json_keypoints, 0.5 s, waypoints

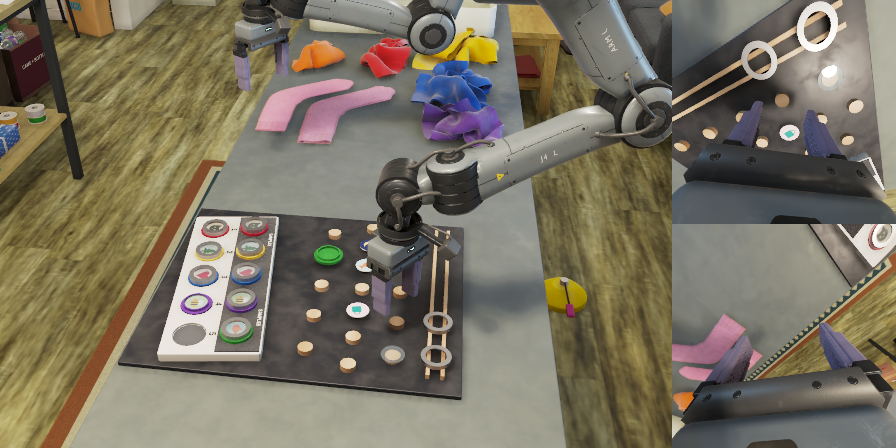R 490 -188 237, 0 0 -100, 57 82 0, 94. L 169 293 72, 0 0 -100, 60 80 0, 58. Base. Camera 120 1257 859, 13 -82 -56, -99 -15 -1
{"right": {"points": [490.5, -188.3, 357.5, 457.5, -234.9, 237.5, 523.0, -141.6, 237.4]}, "left": {"points": [168.6, 292.5, 192.1, 192.6, 323.8, 72.2, 145.5, 261.2, 72.0]}, "base": [0.0, 0.0, 0.000]}

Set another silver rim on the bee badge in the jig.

{"right": {"points": [490.5, -188.1, 357.5, 457.6, -234.8, 237.6, 523.1, -141.5, 237.5]}, "left": {"points": [98.2, 290.8, 172.3, 122.0, 322.0, 52.4, 74.8, 259.4, 52.3]}, "base": [0.0, 0.1, 0.000]}
